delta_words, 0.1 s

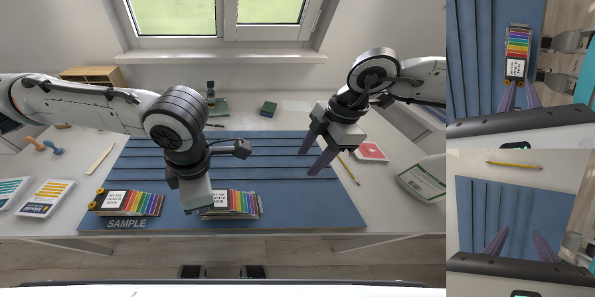R 256 363 269, 0 100 0, 1 0 -100, 66. L -52 370 145, 0 100 0, 25 0 -97, 24. Base. Head 0 49. Camera 451, 0 75 66, 100 0 0

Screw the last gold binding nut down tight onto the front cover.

R right 0 L down 1 ccw 28 B500500500
